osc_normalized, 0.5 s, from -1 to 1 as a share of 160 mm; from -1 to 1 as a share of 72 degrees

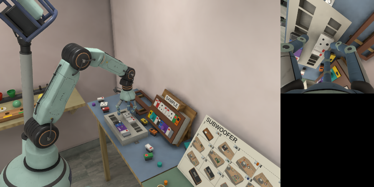R 443 187 886, 0 0 -100, 99 11 0, 48, tips 0 -62 146, 15 9 146, -15 9 147. Base. Camera 60 -991 1735, 31 80 -51, 93 -38 -2

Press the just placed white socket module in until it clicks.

[-0.093, -0.009, -0.144, 0.000, 0.000, 0.000, 0.32, 0.000, 0.000, 0.000, 0.000, 0.000, 0.000, 0.000, 0.000, 0.000, 0.000, 0.000, 0.000]
